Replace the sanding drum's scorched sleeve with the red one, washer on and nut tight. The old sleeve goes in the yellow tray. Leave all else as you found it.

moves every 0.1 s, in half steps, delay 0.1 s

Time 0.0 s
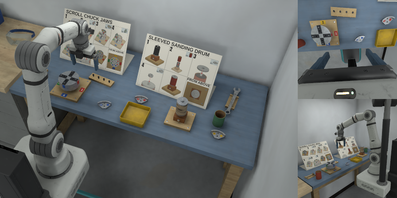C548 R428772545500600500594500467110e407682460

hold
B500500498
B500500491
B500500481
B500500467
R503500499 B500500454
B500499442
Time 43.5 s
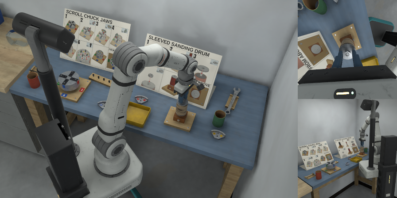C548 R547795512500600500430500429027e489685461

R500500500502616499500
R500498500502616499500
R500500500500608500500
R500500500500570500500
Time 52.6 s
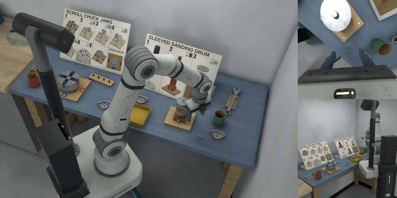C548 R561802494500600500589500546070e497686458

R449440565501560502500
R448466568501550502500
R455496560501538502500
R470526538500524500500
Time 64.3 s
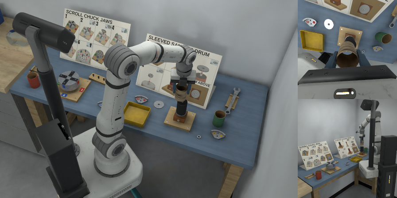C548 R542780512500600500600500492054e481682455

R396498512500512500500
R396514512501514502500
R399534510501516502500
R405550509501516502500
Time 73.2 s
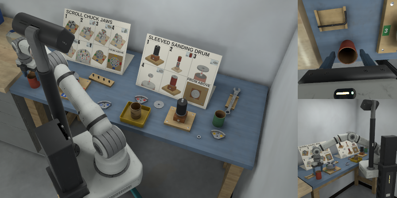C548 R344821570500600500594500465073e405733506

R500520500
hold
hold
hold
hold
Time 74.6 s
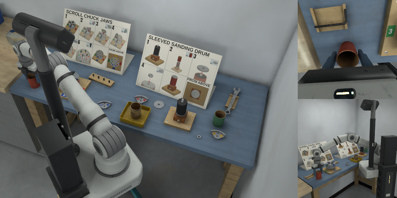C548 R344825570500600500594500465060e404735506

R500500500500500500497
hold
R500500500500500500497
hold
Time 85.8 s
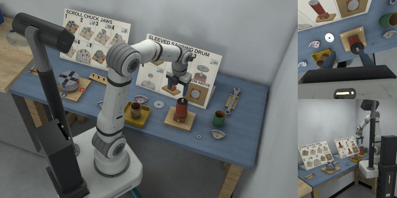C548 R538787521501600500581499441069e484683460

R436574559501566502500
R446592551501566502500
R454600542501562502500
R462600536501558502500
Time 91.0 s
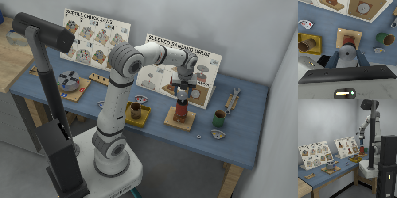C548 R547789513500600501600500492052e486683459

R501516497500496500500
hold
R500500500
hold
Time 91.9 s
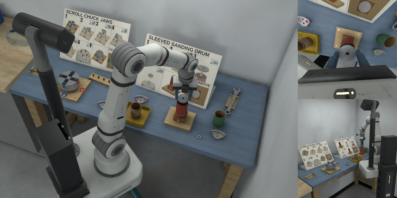C548 R547792512500600501600500495052e488684460

R500508500500470500500
R500508500500466500500
R500508500500472500500
R500508500500484500500
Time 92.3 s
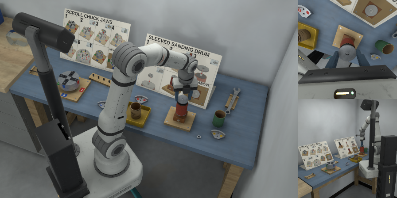C548 R547794512500600500599500515052e488684460

R500510500
R500510500
R500510500
R500510500
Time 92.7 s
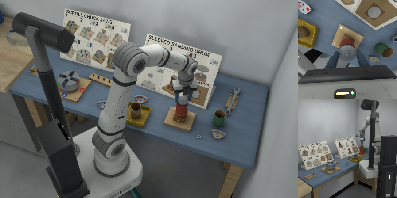C548 R547796512500600500598500520052e489685461

R499510498
R499510498
R500508500
R500500500
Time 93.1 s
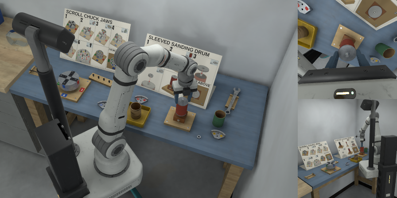C548 R547797512500600500598500519052e490685462

hold
hold
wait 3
R500500500500500500513
hold
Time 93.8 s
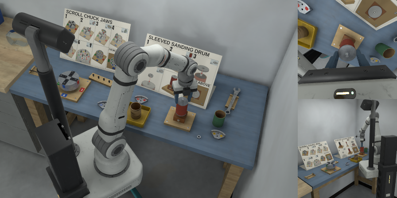C548 R547797512500600500598500519052e490685462

hold
hold
R499488498
R501464497500498500500
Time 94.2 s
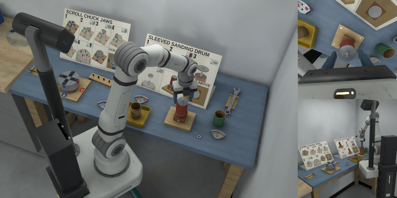C548 R547797512500600500598500519065e490685462

R510448485500490500500
R532456458500478500500
R553486434500464500470
R561524423500454500500
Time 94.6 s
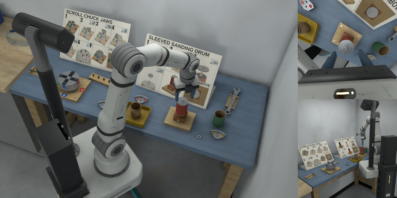C548 R550790509500600500596500526065e487684458

R558556429500448500500
R547582439499444498500
R541594449499442498500
R534596457499446498500
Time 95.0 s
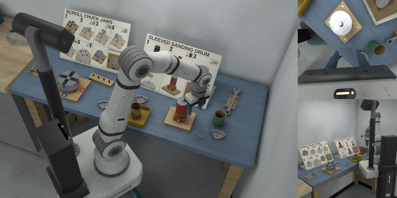C548 R561799495500600501582500558047e495686457

R530590462499452498500
R526580468499462498500
R520570474500470500500
R512560485500480500500
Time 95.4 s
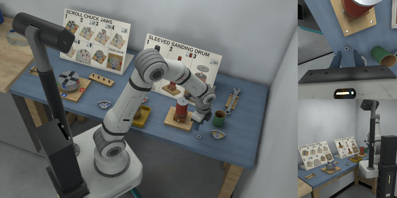C548 R568817487500600500558500582035e508691460

R504546491499488498500
R501524497
hold
R501498502500500500500
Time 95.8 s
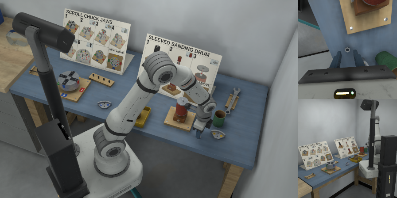C548 R569827484500600500549500587035e515695461

hold
hold
R499518498500500500494
R499536498500498500500
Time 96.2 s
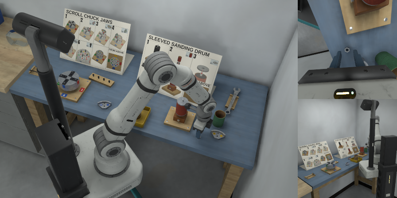C548 R570826485500600500549500587035e515695461

R500540500
R500530500
hold
R500506500
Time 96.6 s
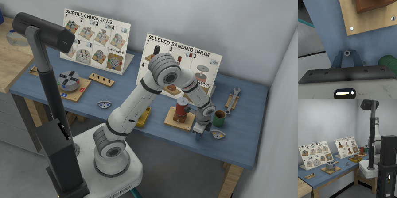C548 R570833484500600500548500588029e520698463

hold
R500500500
hold
R500498500500500500470
hold
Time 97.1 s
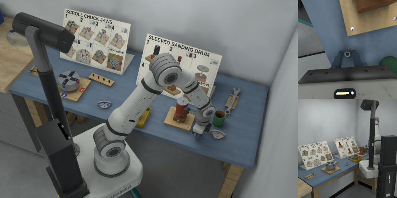C548 R569834484500600500548500588029e520699463

R500500500
hold
hold
hold
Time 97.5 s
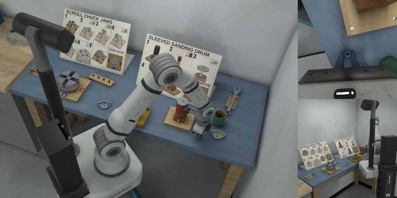C548 R569834484500600500548500588016e520699463

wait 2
R498474501
R496448505500502500500
R488422515
R478412527500504500500
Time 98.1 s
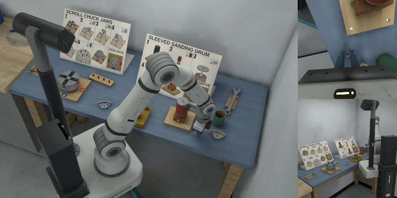C548 R569827485500600500549500587016e517696462

R473404535500504500500
R469400536500506500500
R469402536501506502500
R468406542501506502500
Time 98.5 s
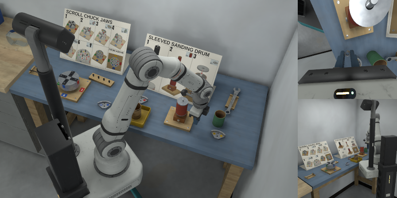C548 R563808492501600500552500586016e503689459

R463414546501506502500
R457424552500506500500
R455444556500506500500
R456466557
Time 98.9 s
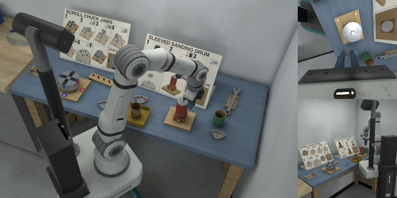C548 R556791501501600500555500583016e490684457

R460488553501502502500
R466502543501502502500
R480514526
R490522512
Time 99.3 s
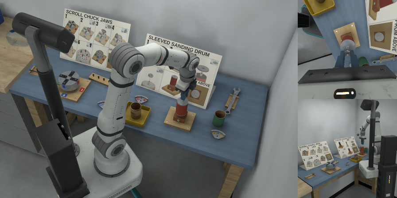C548 R548789511500600500557500582016e486683458

R497518504
hold
hold
hold
hold
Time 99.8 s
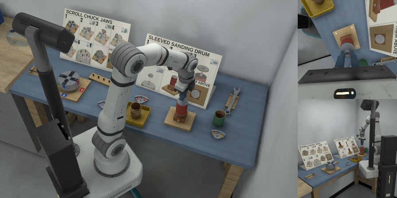C548 R547792512500600500557500582016e487684460

R500502500
R500504500500502500500
R500506500500514500500
R500506500500528500500
R499508498500534500500
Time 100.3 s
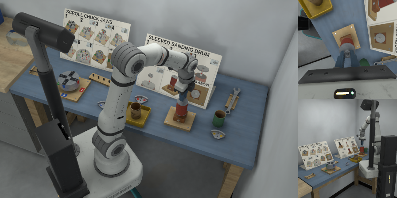C548 R547792512500600500562500579016e488684460

R500508500500532500500
R500508500500522500500
R500508500
R500510500
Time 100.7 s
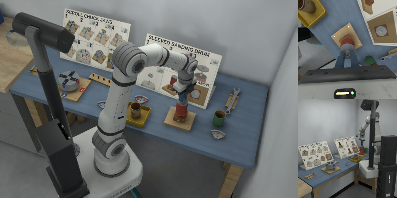C548 R547794512500600500576500565016e488684461

R500510500
R500500500
hold
hold
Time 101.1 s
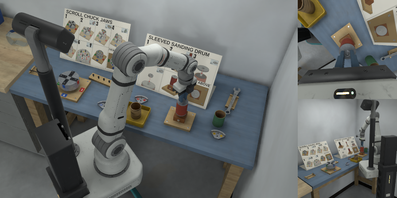C548 R547794512500600500576500565016e489684461

hold
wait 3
R500502500500506500500
R500502500500542500500
R500502500500582500500
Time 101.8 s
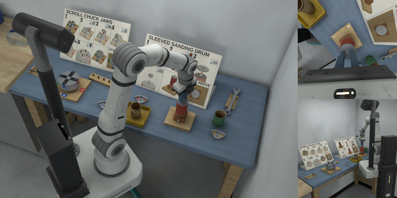C548 R547794512500600500578500563016e489684461

R500502500500604500500
R500502500500610500500
R500502500500610500500
R500502500500610500500
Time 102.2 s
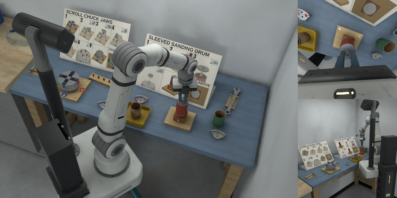C548 R547794512500600500600500497016e489684461

R500502500501610502500
R500502500501610502500
R500502500500610500500
R500502500500610500500
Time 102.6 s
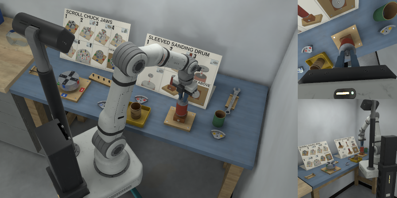C548 R547795512500600500571500429016e489684461

R500502500500610500500
R500502500500610500500
R500502500500610500500
R500502500502612499500
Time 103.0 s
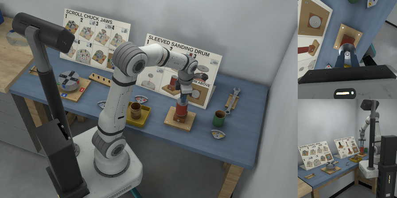C548 R547795512500600500502500400016e489685461

R500502500502612499500
R500502500500610500500
R500502500500610500500
R500502500500610500500
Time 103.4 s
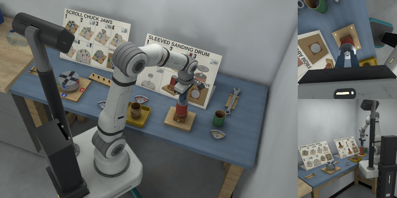C548 R547795512500600500432500426016e489684461

R500502500500610500500
R500502500500610500500
R500502500502610499500
R500502500502602499500
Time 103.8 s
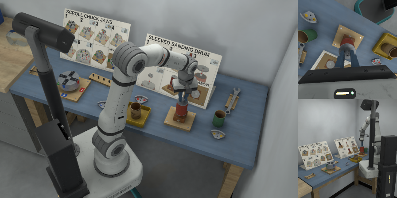C548 R547795512500600500400500494016e489685461

R500502500500566500500
R500502500500528500500
hold
hold
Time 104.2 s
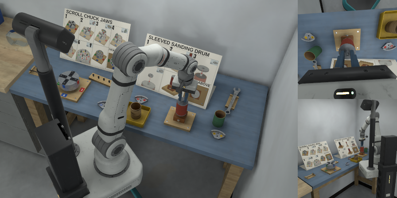C548 R547795512500600500405500533016e489684461

R500502500500500500511
hold
hold
hold
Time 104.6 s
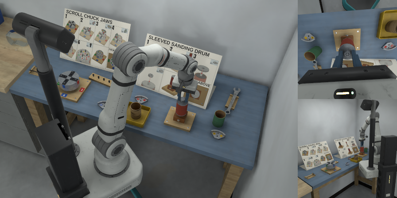C548 R547795512500600500406500533027e489684461

R500498500500492500500
R500498500500454500500
R500500500500414500500
R500500500500390500500
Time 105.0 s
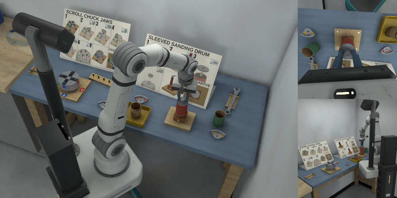C548 R547795512500600500401500513027e489684461

R500500500500386500500
R500500500500384500500
R500500500500384500500
R500500500500384500500
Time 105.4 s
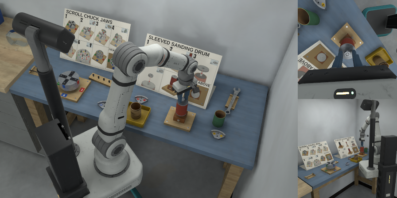C548 R547795512500600500421500438027e489684461

R500498500500384500500
R500498500499384498500
R500500500499386498500
R500500500500386500500
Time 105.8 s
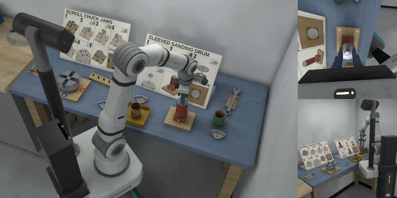C548 R547795512500600500490500400027e489684461

R500500500498384501500
R500500500500384500500
R498500501500384500500
R499498498500386500500
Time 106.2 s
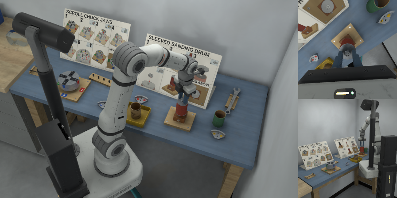C548 R547795512500600500565500424027e489685461

R500498500499384498500
R500500500499384498500
R500500500500384500500
R500500500498386501500
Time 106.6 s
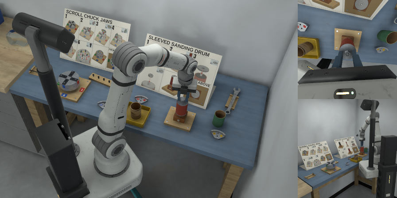C548 R547795512500600500600500494027e489684461

R500500500500386500500
R500500500500384500500
R499498498500384500500
R500498500500384500500
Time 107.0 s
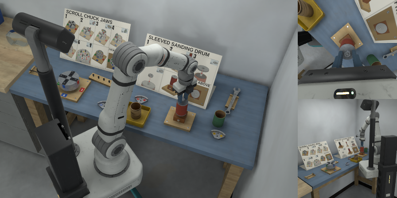C548 R547795512500600500574500568027e489684461

R500500500500384500500
R500500500500384500500
R500500500500392500500
R500500500500430500500
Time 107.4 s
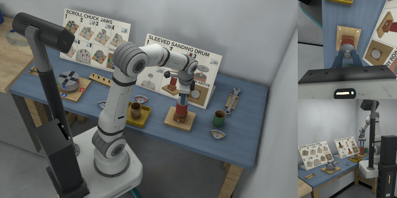C548 R547795512500600500502500600027e489685461

hold
R500500500502496499500
R500498500502500499473
hold
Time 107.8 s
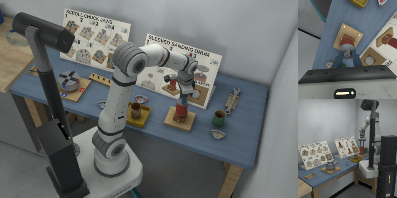C548 R547795512500600500481500598027e489685461

hold
hold
hold
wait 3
R500500500500544500500
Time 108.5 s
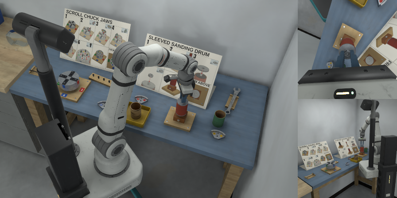C548 R547795512500600500481500598016e489684461

R500500500500590500500
R500500500500614500500
R500500500500614500500
R500500500500614500500
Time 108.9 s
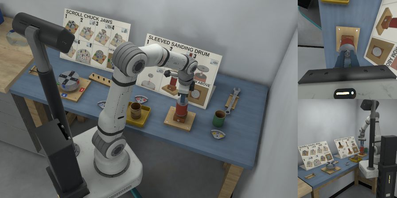C548 R547795512500600500529500596016e489684461

R500500500500616500500
R500500500500616500500
R500500500500616500500
R500500500501616502500
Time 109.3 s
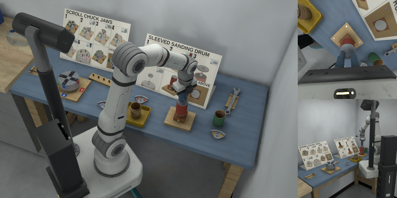C548 R547795512500600500589500545016e489684461

R500500500501616502500
R500500500500616500500
R500500500500614500500
R500500500500614500500
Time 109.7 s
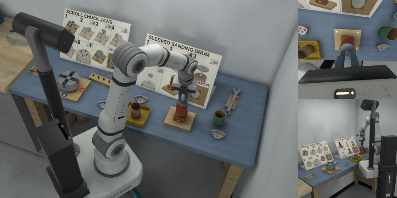C548 R547795512500600500594500467016e489684461

R500500500500616500500
R500500500500616500500
R500500500502616499500
R500500500502616499500
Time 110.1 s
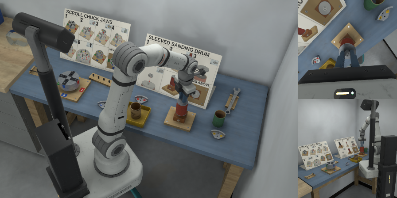C548 R547795512500600500542500409016e489685461

R500500500500616500500
R500500500500616500500
R500500500500614500500
R500500500500614500500
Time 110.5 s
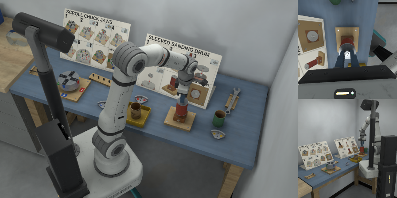C548 R547795512500600500463500407016e489684461

R500500500500616500500
R500500500502616499500
R500500500502616499500
R500500500500616500500
